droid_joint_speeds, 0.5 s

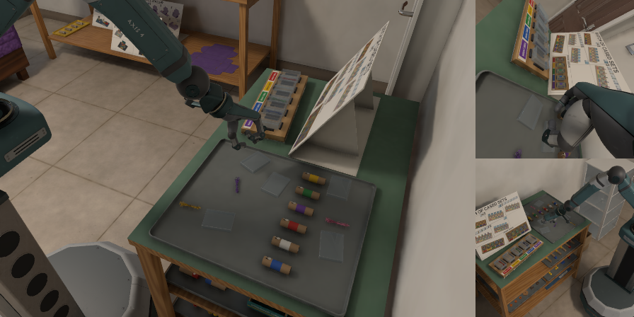R joints 61 40 106 -9 -33, 353 -534 77, -20 -32 -93, 82 -57 2, 9, tips 17 30 106, 18 64 108, 7 44 74. Torso joints 627. Base. Camera -308 -801 694, 67 31 -68, 42 -91 0

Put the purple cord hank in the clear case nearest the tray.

[0.26, 0.07, 0.11, -0.09, 0.29, 0.91, 0.000, -0.001, 0.003, 0.000, 0.003, 0.004, 0.000, 0.000, 0.000, 0.000, 0.000, 0.000, 0.000]
